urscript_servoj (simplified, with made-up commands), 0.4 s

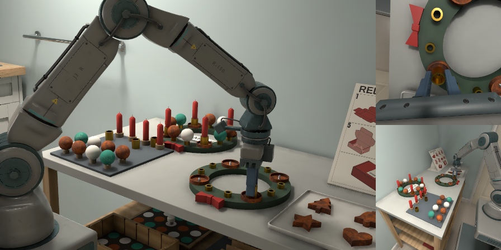R joints 35 32 -8 95 5 53 -152, 466 -349 46, 1 -1 -100, 95 30 0, 27. Torso joints 394. Base. Camera -449 -787 491, 79 55 -28, 58 -82 3
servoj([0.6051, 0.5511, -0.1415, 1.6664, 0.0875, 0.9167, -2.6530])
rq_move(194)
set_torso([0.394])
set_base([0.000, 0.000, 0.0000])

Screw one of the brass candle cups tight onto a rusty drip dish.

servoj([0.5516, 0.5578, -0.2188, 1.6632, 0.1458, 0.9260, -2.4558])
rq_move(208)
set_base([0.000, 0.000, 0.0001])
